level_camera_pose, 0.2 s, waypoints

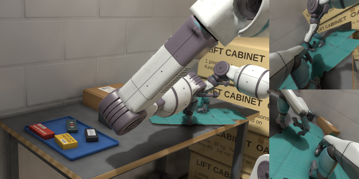R 332 570 1649, -5 100 0, -100 -5 2, 12, tips 24 35 132, 26 81 135, 9 54 93. L 277 551 1498, 0 99 16, 0 16 -99, 38, tips 25 -17 141, 23 -96 141, 9 -54 93. Base. Camera 571, 2 27 96, 100 -6 0
R583642662495600500400495502012t500500500i500500500m500500500 L569638625500599516500516401038t500500500i500500500m500500500 B500500500

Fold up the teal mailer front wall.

R583646661496600500400496502017t500498501i498506505 L569635627500599517500517401023t497493498m500501500
